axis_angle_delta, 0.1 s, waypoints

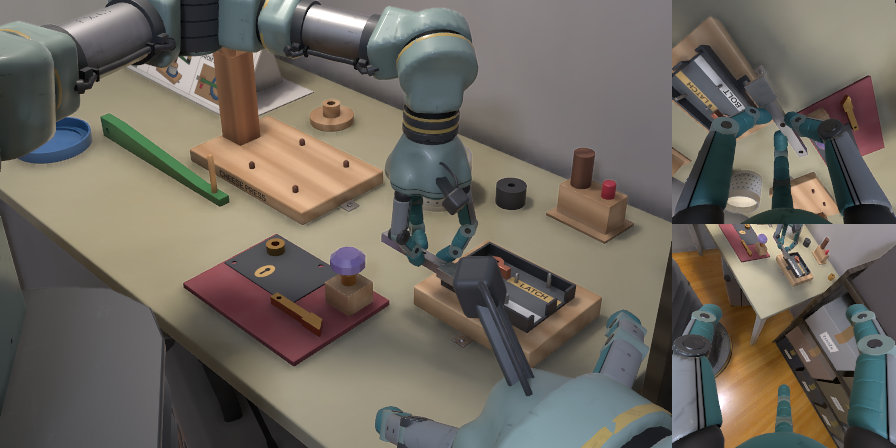R 429 -105 1062, 19 74 -65, 95 -30 -6, 142, tips 0 -82 147, 71 41 147, -71 41 147. L 474 395 845, -4 -3 -100, -81 -58 5, 20, tips 0 9 147, 18 -14 148, -17 -15 148. Base. Camera 285 -449 1448, 9 83 -55, 99 -13 -4

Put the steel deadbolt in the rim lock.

right position: 0.0 0.0 0.0; rotation: 0.78 -0.61 0.13 0.1
left position: 7.8 -2.0 -1.0; rotation: 0.60 -0.65 0.47 1.0; gripper: 0.5; thumb: 0.0 -2.7 -1.8; index: -0.7 1.9 -0.7; middle: 0.7 2.0 -0.7
base: 0.0 0.0 0.0
